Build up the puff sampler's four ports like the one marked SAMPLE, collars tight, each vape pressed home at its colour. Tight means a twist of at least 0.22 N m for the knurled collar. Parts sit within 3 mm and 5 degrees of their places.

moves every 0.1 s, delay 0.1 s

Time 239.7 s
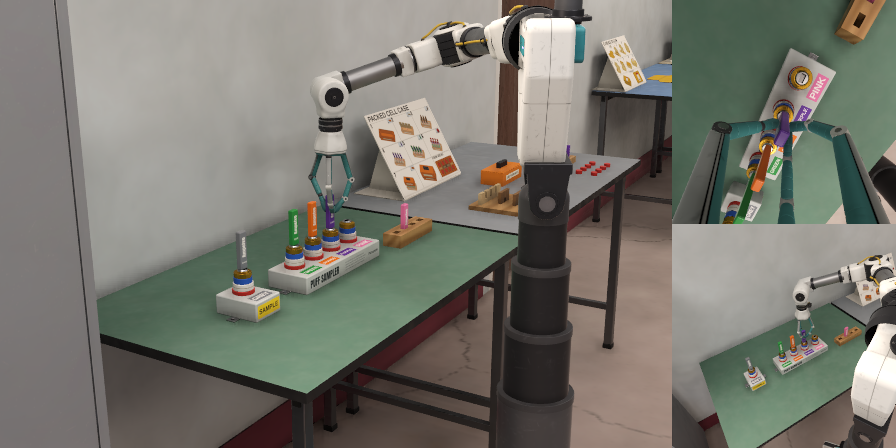C516 R495657816498600502579502439011t500485699i507509698m496509698e576558843

Rt500499499i501500499m498500499
R500499499t500498499i502501499m497501499
R500497499t500490500i512505500m487504501
R501493499t500484501i519507501m479506502
R501482499t500489501i515505501m483505502
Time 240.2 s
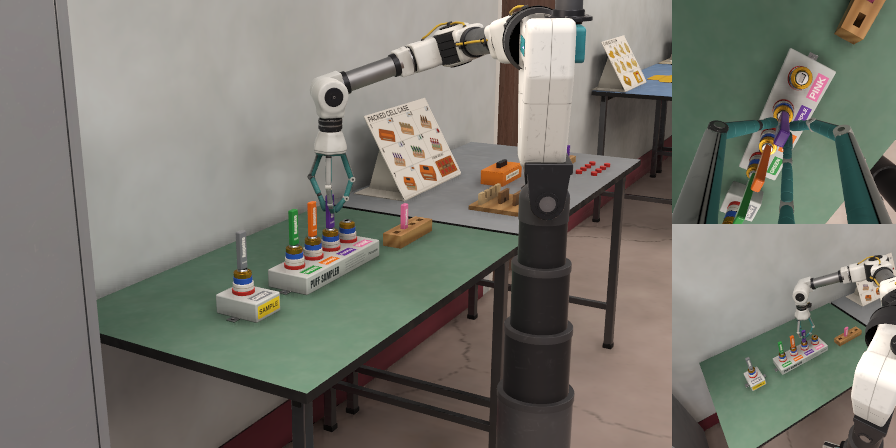C516 R495657816499600502579502439020t500481698i511510698m491511697e576558843

R502469499t500496501i508502501m491502501
R502453500500499500500m498500501
R506446503
R518461516500498500500
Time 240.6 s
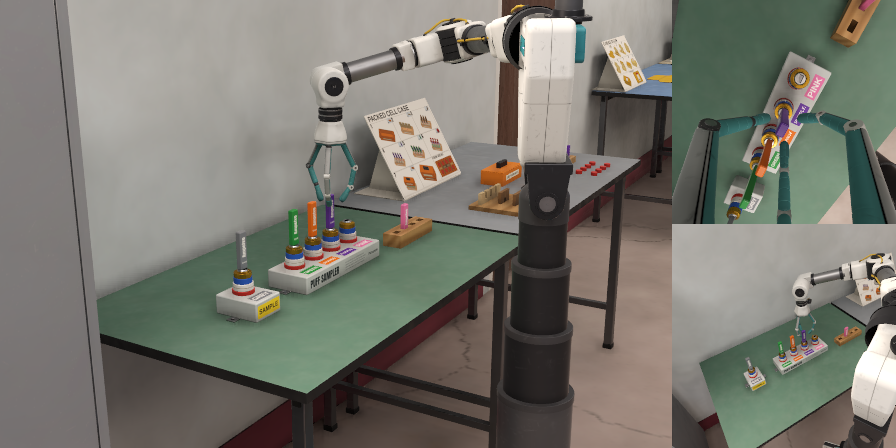C516 R495649816498600502579502439047t500470699i526515699m474515699e578555844

R532485530500498499500
R543506541500498499500
R546516545
R547519545500498500500m499500500
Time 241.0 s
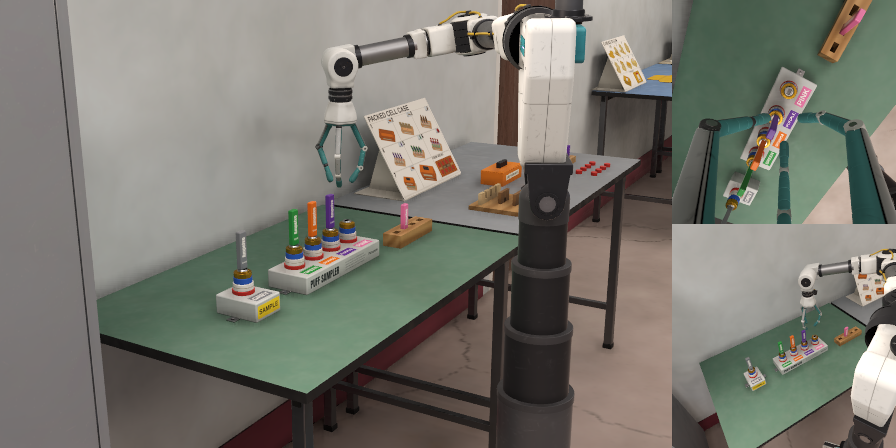C516 R503641824499600502581502441047t500470700i526515699m474515699e589552847

R547520544500498499500
R547519544500498499500
R546519545500498499500
R546520545500498500500
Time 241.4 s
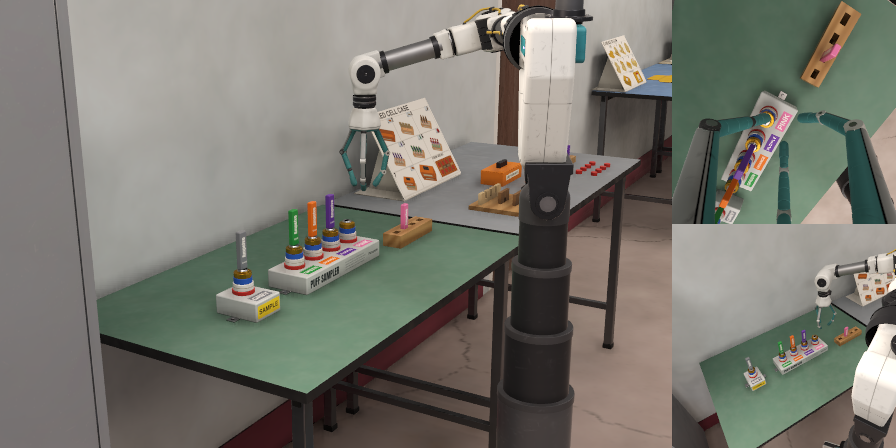C516 R519648840499600501582501443048t500470700i526515699m474515699e605549848

R546520545500498500500
R547520545500498500500
R545520544500498500500
R539520537500498500500
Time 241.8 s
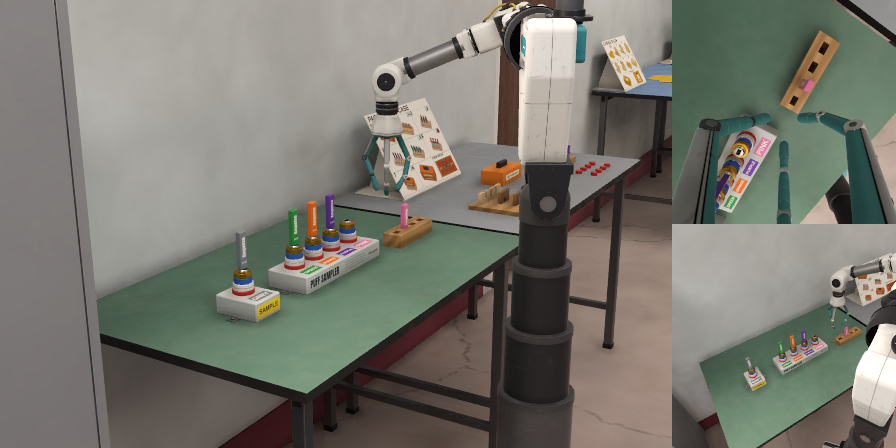C516 R535655855500600501583500445048t500470700i526515699m473515699e616546848

R530519528
R518513516500499500500
R509506507
hold
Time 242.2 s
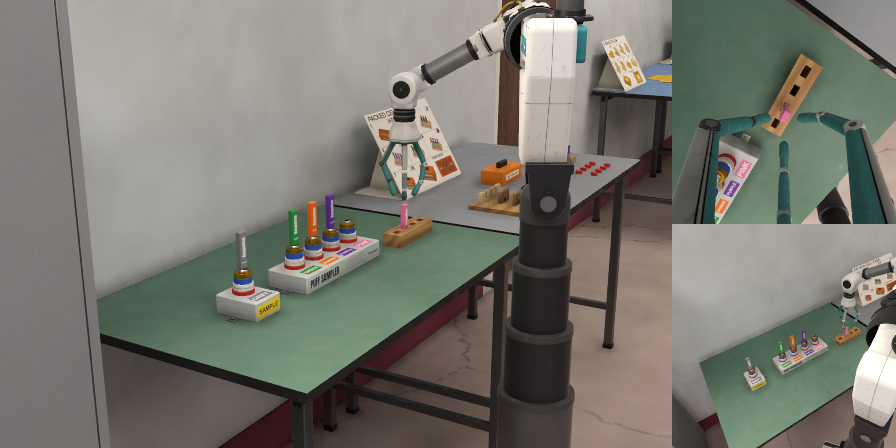C516 R546662866500600500584500446048t500470700i526515699m473515699e621544847

hold
hold
R501508498500499500500t500505500i496498500m504498500
R501519498
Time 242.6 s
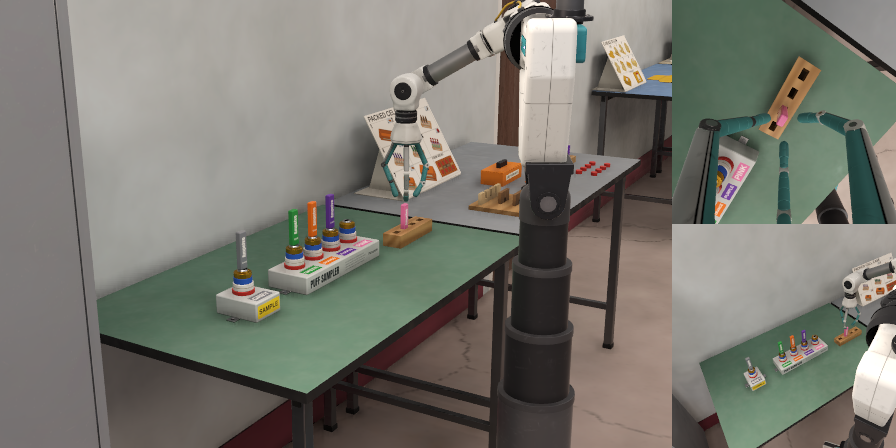C516 R546663867500600500584500446047t500470700i526515699m474515699e621544847

R501531498t500505500i496498500m504498500
R501536499500499500500t500505500i497498500m504498500
R501531499t500505500i497498500m504498500
R501522499t500505500i497498500m504498500
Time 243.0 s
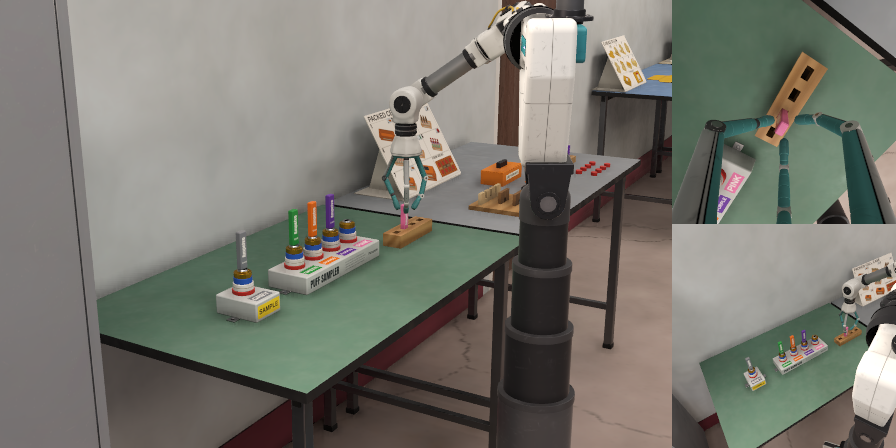C516 R546673867500600500585500447034t500478700i521512699m479512699e617547848

R501511499t500505500i497498500m504498500
Rt500505500i497498500m504497500
R501500498t500505500i497498500m504497500
Rt500505500i497498500m504498500
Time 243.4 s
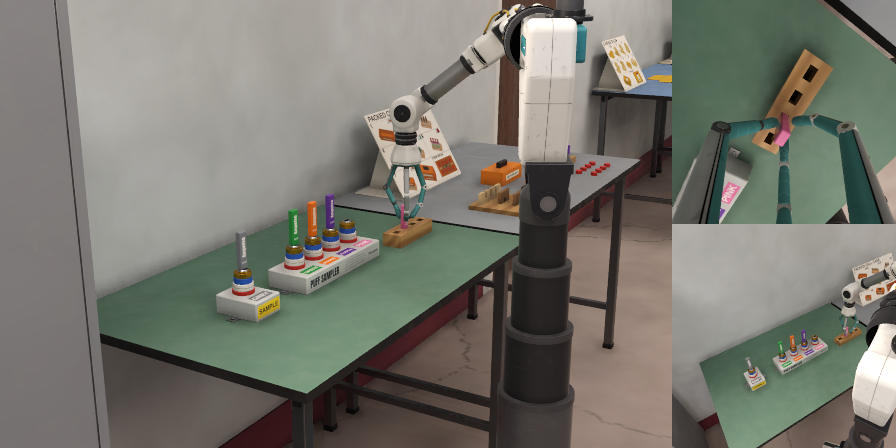C516 R546677867500600500585500448023t500484700i517510699m484509699e615549848

Rt500501500i497498500m504498500
Ri497498501m499500500
Rt500503499i498499500m503498499
Rt500509497i494496497m508495497
Rt500507498i496497498m507496498
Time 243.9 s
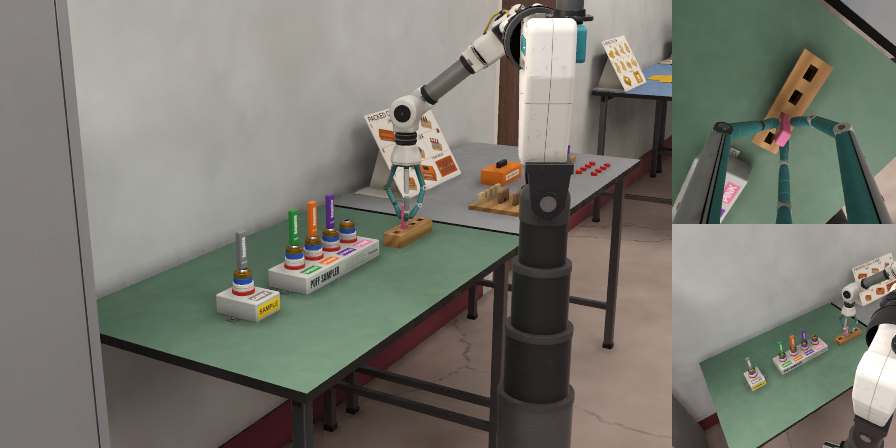C516 R546677867500600500585500448020t500485700i515509700m485509700e615549848

Ri496497498
Rm506495498
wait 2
R501492498
R501485498
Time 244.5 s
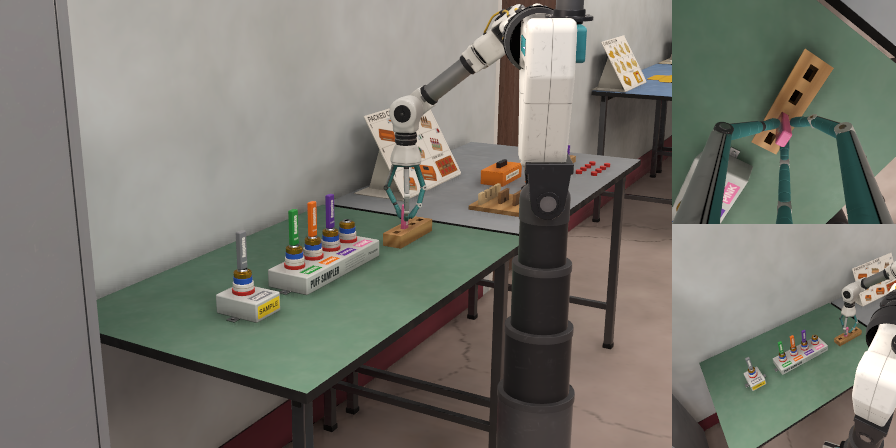C516 R546678867500600500585500448018t500487699i515509699m486509700e614549848

R500472498
R500464498
R500469499
hold
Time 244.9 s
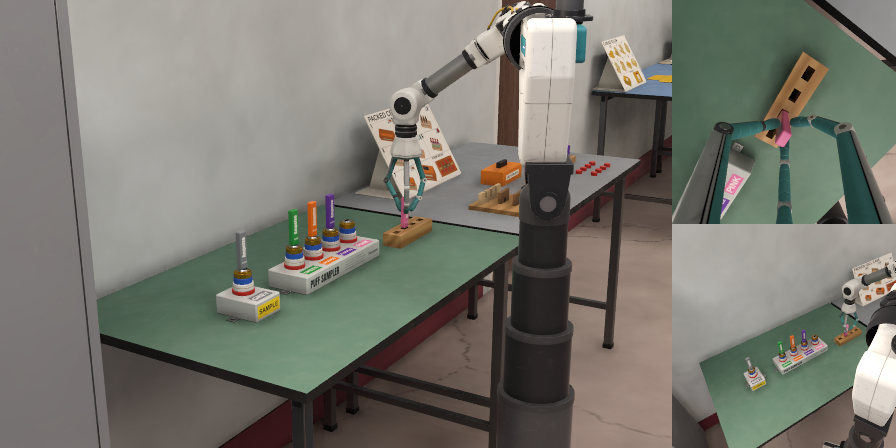C516 R546671867500600500585500448018t500487699i515509699m486509700e618546848

hold
hold
hold
hold
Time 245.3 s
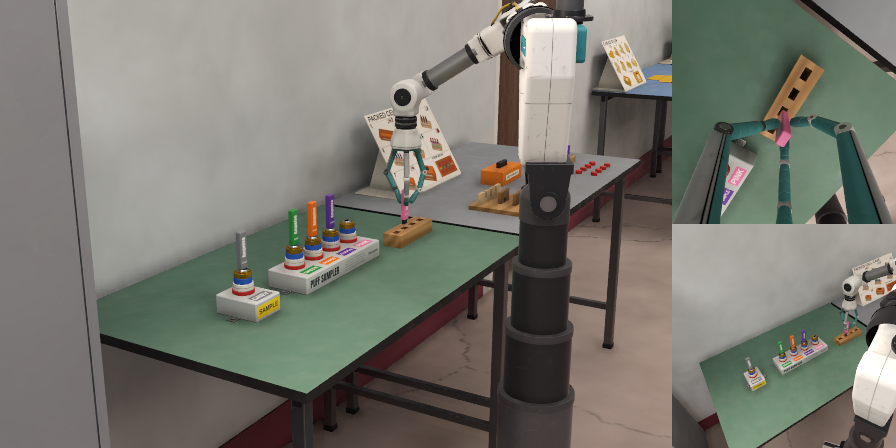C516 R546667867500600500585500448018t500487699i515509699m486509700e619545848

R493494491
R483488483t500505499i495496498m505494498
R470482472500501500500
R462477465
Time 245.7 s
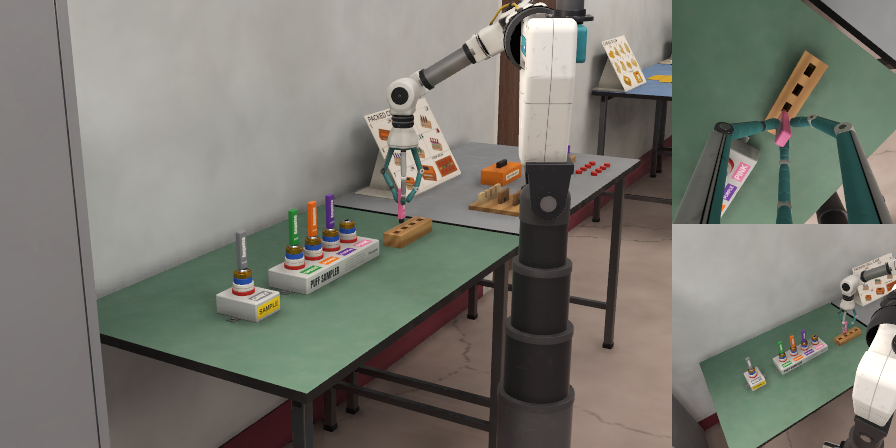C516 R543665864500600500585500448018t500486700i514509699m486508700e619545848

R457475460
R455474459500501500500
R455474459
R455474459500502500500
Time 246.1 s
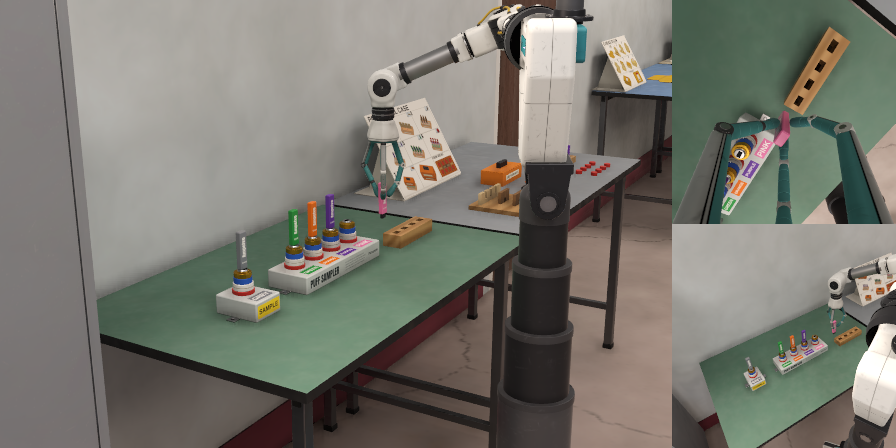C516 R528657851500600500584500446018t500486700i514508699m486508700e612548848

R455476458
R455479459t500506498i497496499m506496498
R461488464500501500500
R469496472
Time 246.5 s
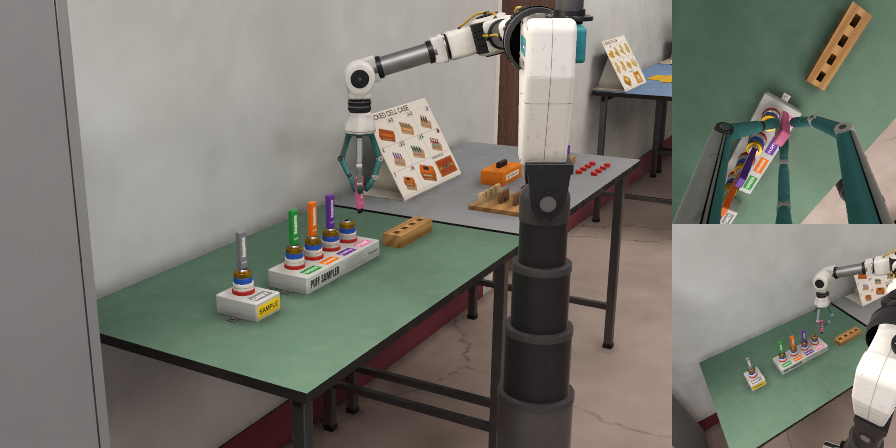C516 R512650838500600500584500445018t500486700i515508699m486508700e600552848

R482501482
hold
hold
hold
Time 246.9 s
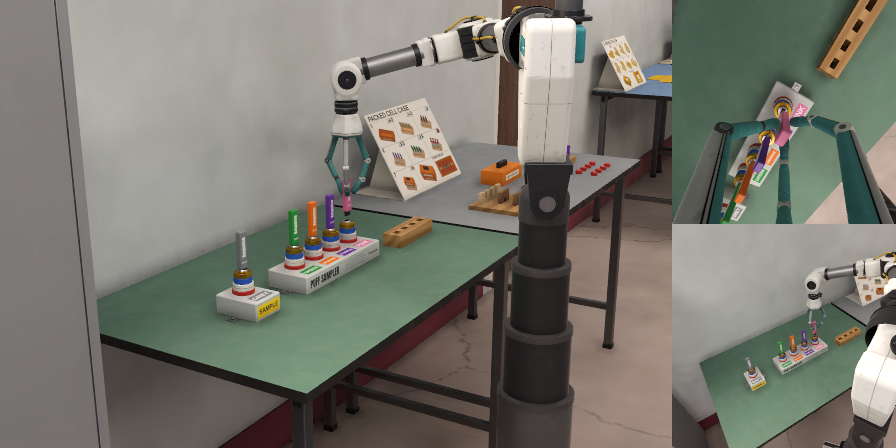C516 R506650832500600500583500445018t500486700i515508699m486508700e591555847

hold
R501502500
R501505501499499501500e499498500
R501507501
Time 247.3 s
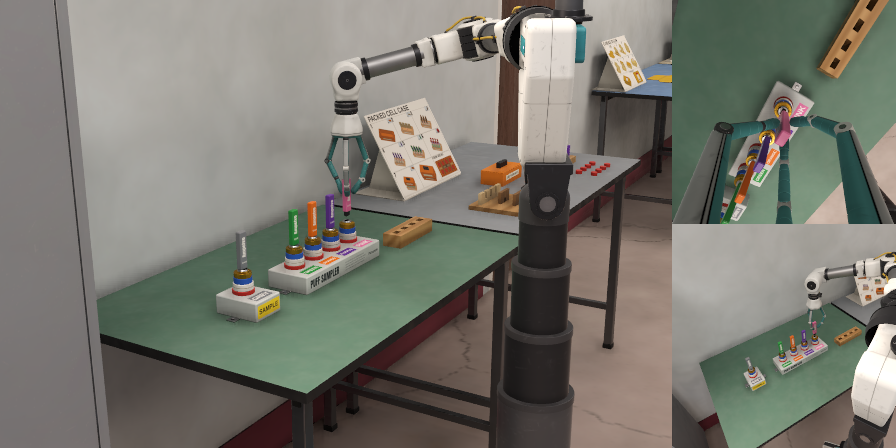C516 R506650832500600500583500445018t500486700i515508699m486508700e591555847

R501506500
R501507499
R501507498
R501509498
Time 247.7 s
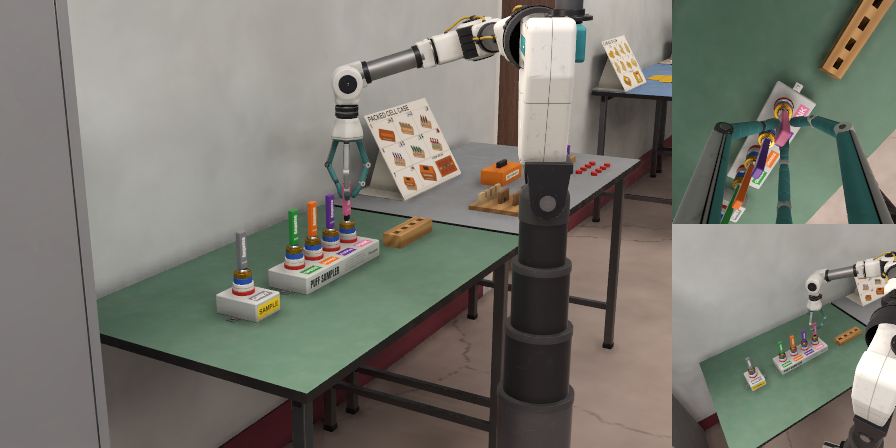C516 R506653833499600499584500445018t500486700i515508699m486508700e591555847

R501508499
R501506499
hold
hold
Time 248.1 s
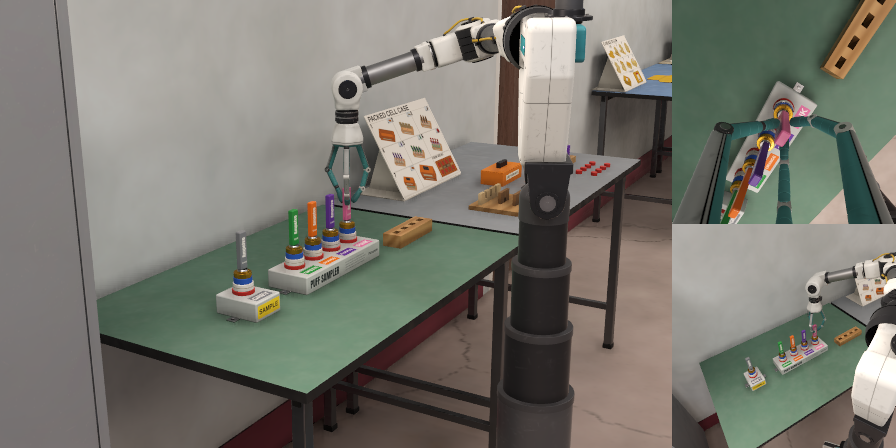C516 R506656833499600499584500446018t500486700i515508699m486509699e590556847

Ri495497498m505494497
hold
hold
R501505499t500510497i491494497m510492496
R501510499t500516495i484489494m518488493
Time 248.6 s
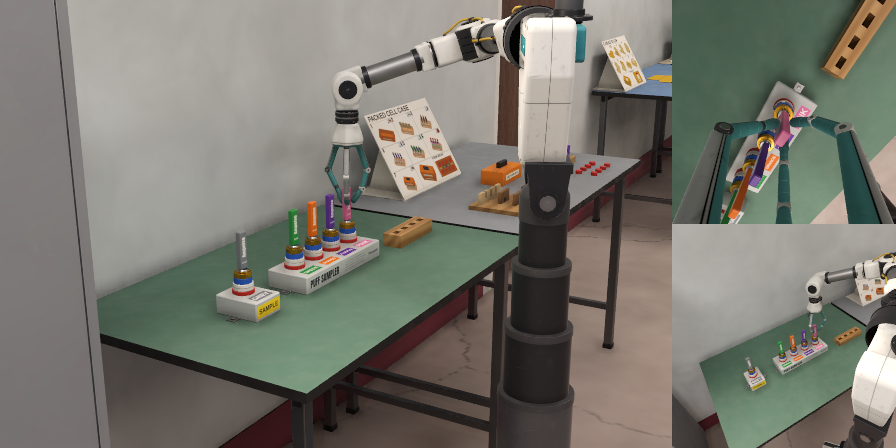C516 R506656833499600499584500446018t500486700i514509699m486508699e590556847

R501512499t500519493i480486492m522485491
R502513499t500521492i478484490m524483489
R502512499t500524490i476482488m520481489
R502509499i483479490m518479489
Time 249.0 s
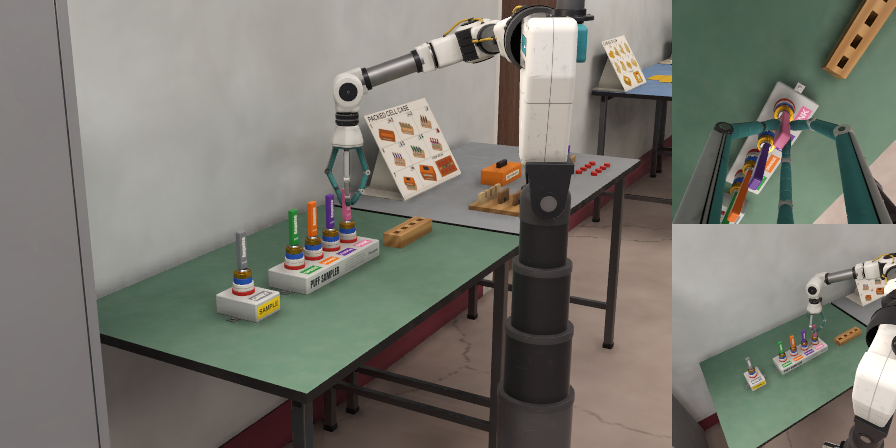C516 R505658833499600499584501445010t500488698i507509697m493509697e590556846

R502501499t500524491i480482489m522482488
R502495499
R502493499
hold
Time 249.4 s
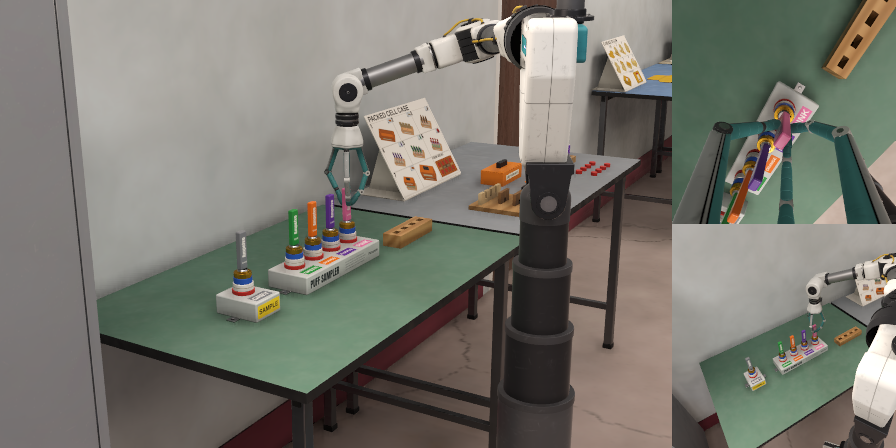C516 R505658833499600499584500445009t500488698i504510696m495509697e590556846

hold
hold
R501497499t500512496i491491496m511490495
R501498499t500501500i500501500m500500501
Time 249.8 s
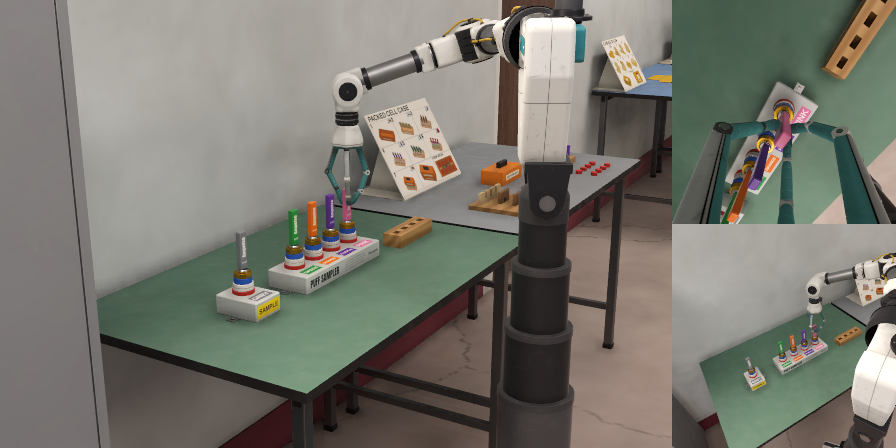C516 R506657833499600499584500445009t500488698i504509696m495509697e590556847

Rt500499500i501500500m499500500
R501499499t500498499i502500499m499500499
Rt500498500m499500499
Rt500498500i503500500m498500500
R501497499t500491501i512503502m489503501
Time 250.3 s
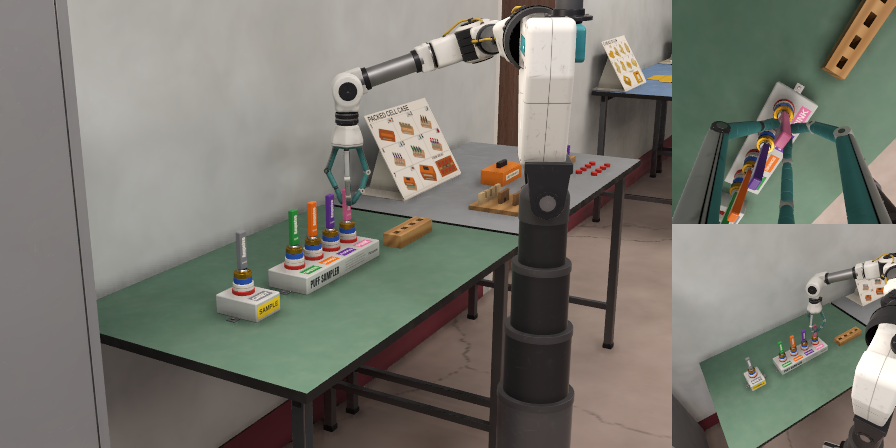C516 R506657833499600499584500445014t500485698i505511696m493511697e590556847

R501493498t500486501i522505503m480506502
R501483498t500488501i520504503m484505502
R502471498i509502501m492502501
R505456496
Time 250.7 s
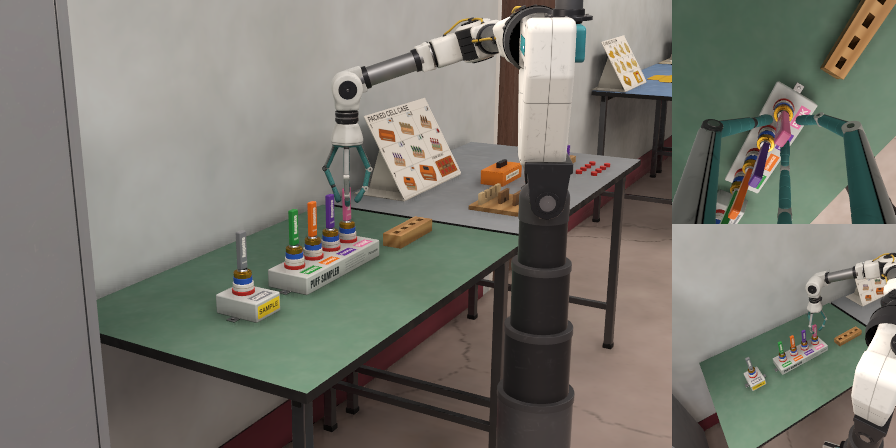C516 R506655833499600499584500445045t500472699i525515699m475516699e591556847

R509446493t500499500
R517443488501500499500
R525446482i500499500
R537459475
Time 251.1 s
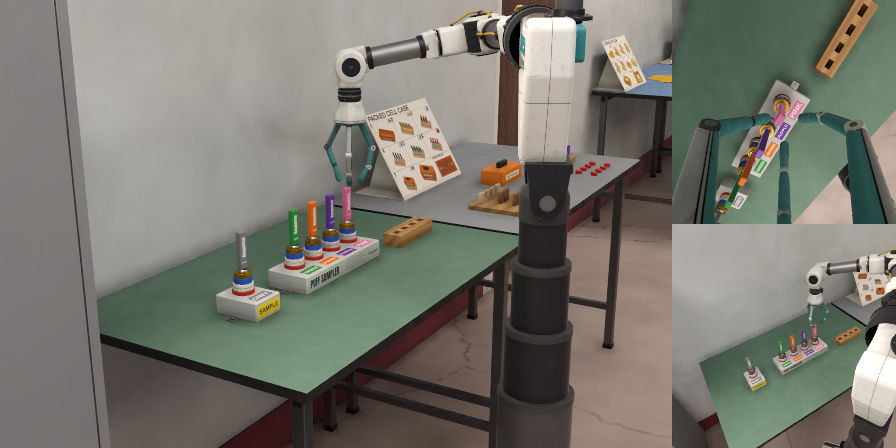C516 R508640831499600499584500445048t500470699i527516699m474516699e595551848

R545472470
R544487471
R536496475500500499500
R523500484
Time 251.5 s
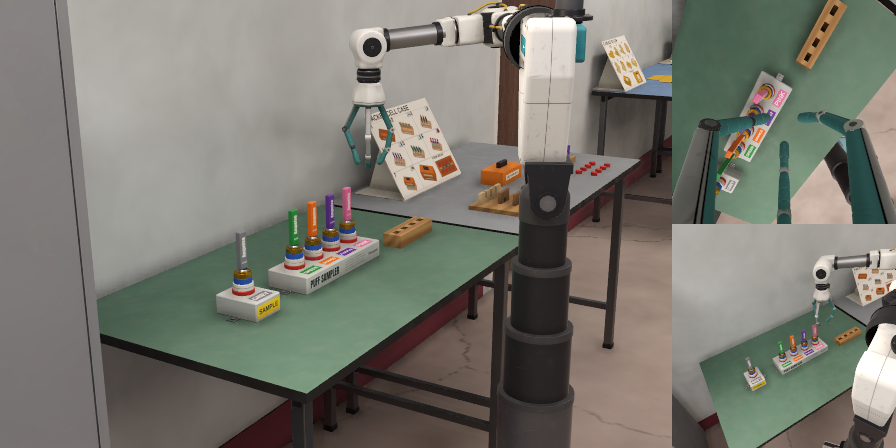C516 R521629823499600500584501445048t500470699i527515699m474516699e606547849

hold
hold
hold
hold
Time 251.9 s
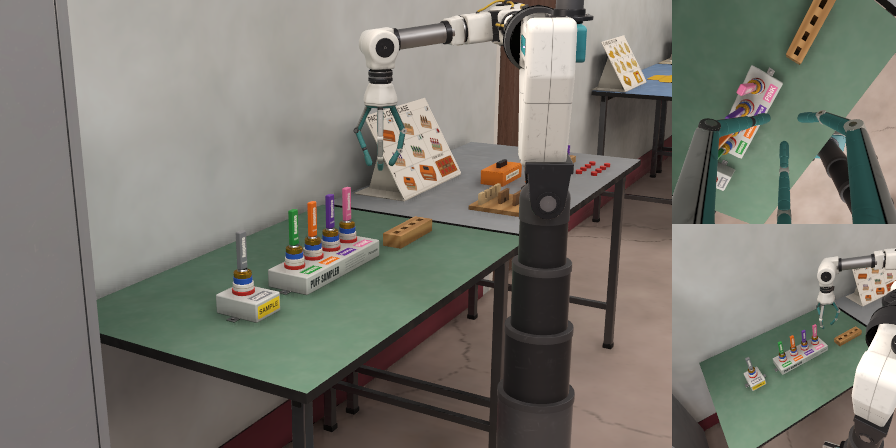C516 R527629819500600500584500445048t500470699i527515699m474516699e610546848

hold
hold
hold
hold
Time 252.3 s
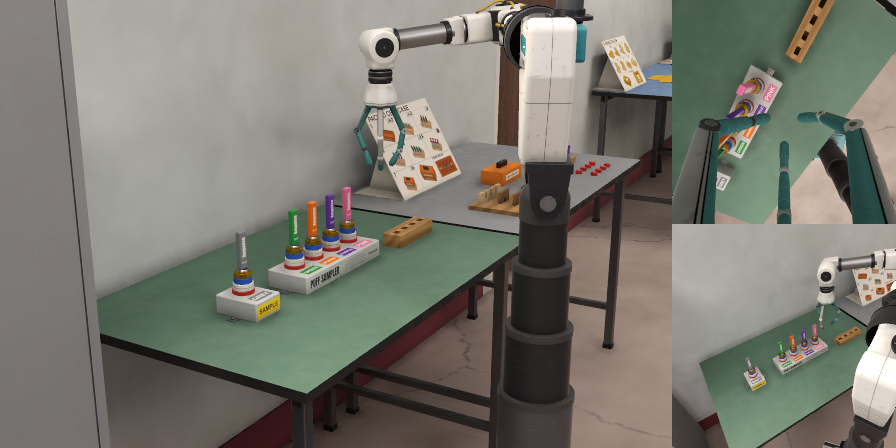C516 R527629819500600500584500445048t500470699i527515699m474516699e610546848

hold
hold
hold
hold
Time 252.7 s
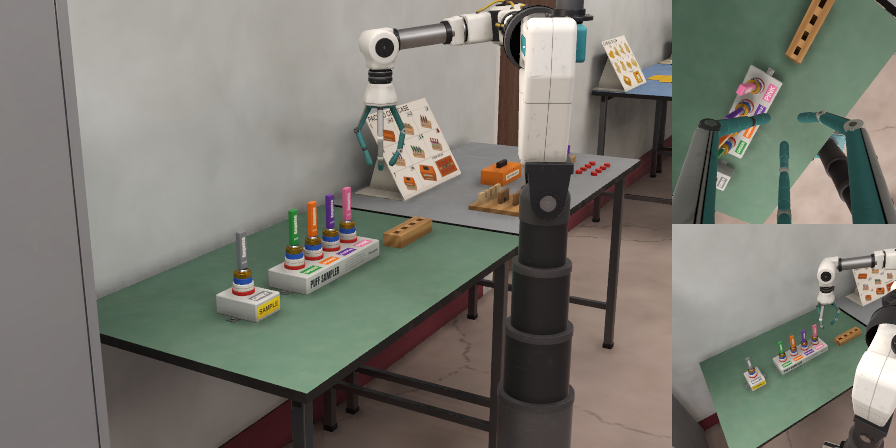C516 R527629819500600500584500445048t500470699i527515699m474516699e610546848

done
